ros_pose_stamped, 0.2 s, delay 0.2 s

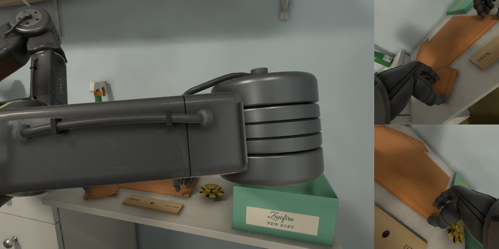R 489 -154 32, 0 0 -100, 93 36 0, 26, tips 13 20 105, 17 58 105, 4 59 105, -10 59 102, -23 61 92. L 347 29 32, 0 0 -100, -94 -35 0, 36, tips 13 -15 104, 18 -63 105, 4 -64 106, -10 -65 102, -23 -66 92. Base. Camera 58 -526 326, 76 61 -22, 62 -78 -2
right_pose: {position: {x: 0.4891, y: -0.1536, z: 0.0319}, orientation: {x: 0.568, y: 0.823, z: 0.001, w: 0.001}}
right_gripper: {position: 0.0257}
right_thumb: {thumb_x: 0.0128, thumb_y: 0.0201, thumb_z: 0.1046}
right_index: {index_x: 0.0172, index_y: 0.0580, index_z: 0.1054}
right_middle: {middle_x: 0.0036, middle_y: 0.0588, middle_z: 0.1052}
right_ring: {ring_x: -0.0102, ring_y: 0.0594, ring_z: 0.1022}
right_little: {little_x: -0.0229, little_y: 0.0608, little_z: 0.0918}
left_pose: {position: {x: 0.3466, y: 0.0292, z: 0.0323}, orientation: {x: -0.821, y: 0.571, z: 0.000, w: 0.000}}
left_gripper: {position: 0.0357}
left_thumb: {thumb_x: 0.0126, thumb_y: -0.0152, thumb_z: 0.1044}
left_index: {index_x: 0.0176, index_y: -0.0635, index_z: 0.1052}
left_middle: {middle_x: 0.0035, middle_y: -0.0635, middle_z: 0.1055}
left_ring: {ring_x: -0.0102, ring_y: -0.0646, ring_z: 0.1021}
left_little: {little_x: -0.0233, little_y: -0.0658, little_z: 0.0916}
base: {forward: 0.0000, left: 0.0000, turn_left: 0.000}

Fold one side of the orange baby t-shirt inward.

right_pose: {position: {x: 0.4893, y: -0.1532, z: 0.0209}, orientation: {x: 0.568, y: 0.823, z: 0.001, w: 0.001}}
right_gripper: {position: 0.0260}
right_thumb: {thumb_x: 0.0130, thumb_y: 0.0204, thumb_z: 0.1046}
right_index: {index_x: 0.0172, index_y: 0.0582, index_z: 0.1054}
right_middle: {middle_x: 0.0036, middle_y: 0.0589, middle_z: 0.1051}
right_ring: {ring_x: -0.0103, ring_y: 0.0599, ring_z: 0.1022}
right_little: {little_x: -0.0228, little_y: 0.0607, little_z: 0.0918}
left_pose: {position: {x: 0.3441, y: 0.0338, z: 0.0220}, orientation: {x: -0.821, y: 0.571, z: 0.000, w: 0.000}}
left_gripper: {position: 0.0356}
left_thumb: {thumb_x: 0.0127, thumb_y: -0.0148, thumb_z: 0.1044}
left_index: {index_x: 0.0175, index_y: -0.0637, index_z: 0.1052}
left_middle: {middle_x: 0.0036, middle_y: -0.0642, middle_z: 0.1051}
left_ring: {ring_x: -0.0103, ring_y: -0.0653, ring_z: 0.1021}
left_little: {little_x: -0.0232, little_y: -0.0665, little_z: 0.0916}
base: {forward: 0.0002, left: 0.0000, turn_left: 0.000}
